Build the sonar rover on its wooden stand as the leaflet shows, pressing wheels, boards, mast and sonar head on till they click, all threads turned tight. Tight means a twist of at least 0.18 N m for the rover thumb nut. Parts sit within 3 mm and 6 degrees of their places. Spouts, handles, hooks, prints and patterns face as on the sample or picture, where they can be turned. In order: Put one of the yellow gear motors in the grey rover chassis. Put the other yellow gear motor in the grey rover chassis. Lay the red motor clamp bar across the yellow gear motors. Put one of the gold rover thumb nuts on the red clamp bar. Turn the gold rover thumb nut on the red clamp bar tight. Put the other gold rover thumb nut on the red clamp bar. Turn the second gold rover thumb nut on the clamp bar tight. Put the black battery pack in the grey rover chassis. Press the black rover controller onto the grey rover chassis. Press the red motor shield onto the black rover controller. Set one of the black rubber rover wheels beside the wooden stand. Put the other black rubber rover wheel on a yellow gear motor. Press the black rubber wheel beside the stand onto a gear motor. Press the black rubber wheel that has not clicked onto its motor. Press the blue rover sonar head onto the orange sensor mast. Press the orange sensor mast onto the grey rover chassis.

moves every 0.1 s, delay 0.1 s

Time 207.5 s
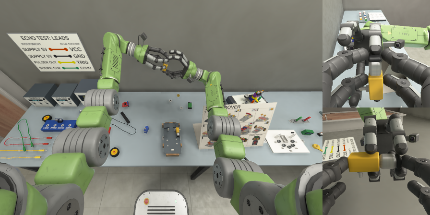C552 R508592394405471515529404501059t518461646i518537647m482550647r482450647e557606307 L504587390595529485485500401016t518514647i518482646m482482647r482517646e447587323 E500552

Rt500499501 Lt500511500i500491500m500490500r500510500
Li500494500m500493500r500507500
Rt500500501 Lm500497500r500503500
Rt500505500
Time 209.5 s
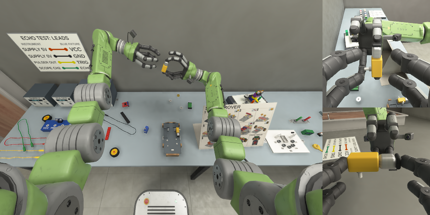C552 R508595392404476515524403497059t518461646i518536647m482550647r482450647e557608305 L491587390594531486486498401034t518525647i518475646m482475647r482525646e441583323 E500552

R497539473518503474500 L470532482490496511500
R497542471523501468500 L467537481487494513500
R496541471524498465500 L466538481486493516500
R496538473525494464500 L466539481485491517500
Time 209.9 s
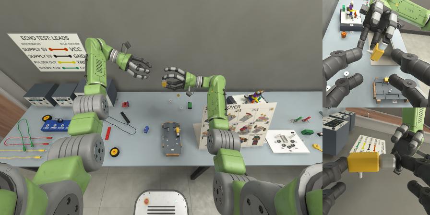C552 R506613381402513516483407467059t518461646i518536647m482550647r482450647e557615295 L478602384588545487496479402034t518525647i518475646m482475647r482525646e436592318 E500552

R496537475524491463500 L466539481485489519500
R496536477523488463500 L466539481484487520500
R496534477521485464500 L466538481484486520500
R496534477519482465500 L467538480484485521500
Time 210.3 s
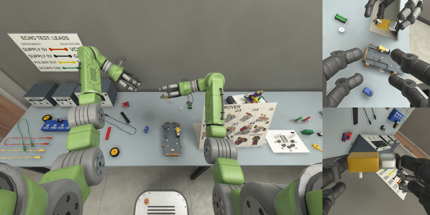C552 R505630372418556513450442435059t518461646i518536647m482550647r482450647e552618289 L463619377576565489522460411034t518525647i518475646m482475647r482525646e434594310 E500552

R495535477517479465500e490502498 L467537481485483521500e500498481
R494536476515476465500 L467538481487481522500
R494538475512475465500 L467539482488480522500
R494541474509473466500 L467540481489479521500
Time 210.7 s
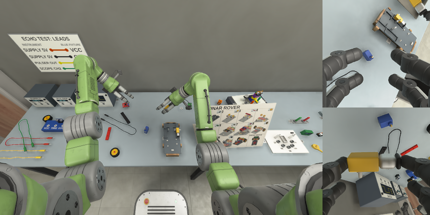C552 R504647362451587508457483411059t518461646i518536647m482550647r482450647e544621286 L449637370556583492556456430034t518525647i518475646m482475647r482525646e434598301 E500552

R494542474506472467500 L467538482490478521500
R494544473503473470500 L468539482492478520500
R495543473501476474500 L468538482494478520500
R496535478499483481500 L468539481495479518500
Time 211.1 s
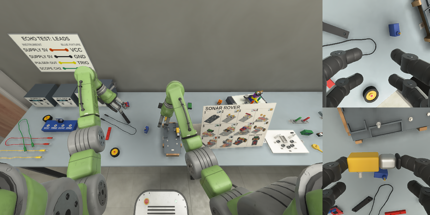C552 R503665352490599502491501400059t518461646i518536647m482550647r482450647e535626281 L434653363533594496585469457034t518525647i518475646m482475647r482525646e436609293 E500552

R498524484499490489500 L468539481497479517500
R499512492499495495500 L468540481498480516500
L468540482499482515500
R501499499 L469538483500484513500
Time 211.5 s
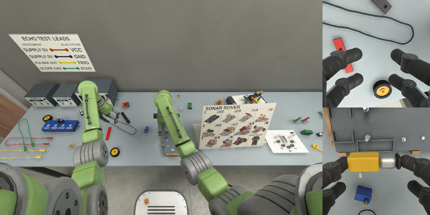C552 R502672348501600500501500400059t518461646i518536647m482550647r482450647e533628280 L420670356512599498598488485034t518525647i518475646m482475647r482525646e437621285 E500552

L471535484501487511500
L477527487501491508500
L484519490501494505500
L492509495501497503500
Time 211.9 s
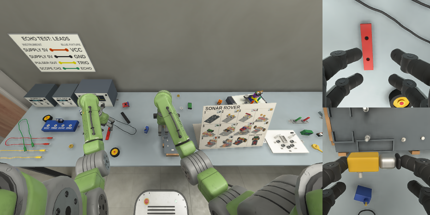C552 R502672348500600500501500400059t518461646i518536647m482550647r482450647e533628280 L410682351501600500600499499034t518525647i518475646m482475647r482525646e437628279 E500552

hold
hold
hold
hold
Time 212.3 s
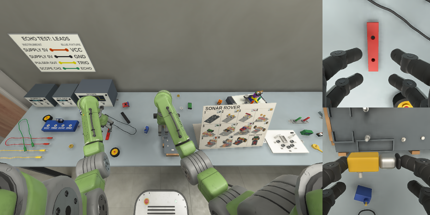C552 R502672348500600500501500400059t518461646i518536647m482550647r482450647e533628280 L409683351500600500600500500034t518525647i518475646m482475647r482525646e437629279 E500552

hold
R501499500 L502498499
hold
L502499500
hold
L501499499
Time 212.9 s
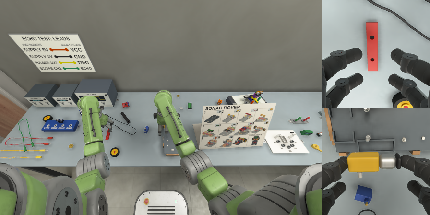C552 R502672348500600500501500400059t518461646i518536647m482550647r482450647e533628280 L409683351500600500600500500034t518525647i518475646m482475647r482525646e437628279 E500552

Re500506502 L501500499e500506502
L499506499500499500500
L498513499
L497520499500498500500
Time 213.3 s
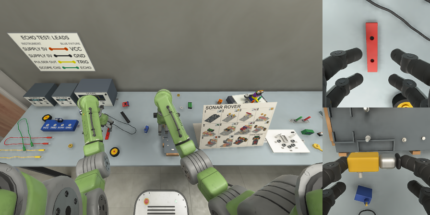C552 R502670348500600500501500400059t518461646i518536647m482550647r482450647e533628280 L409683351500600500600500501034t518525647i518475646m482475647r482525646e437629279 E500552

L498527499
L499526499
L501521499
L501515499
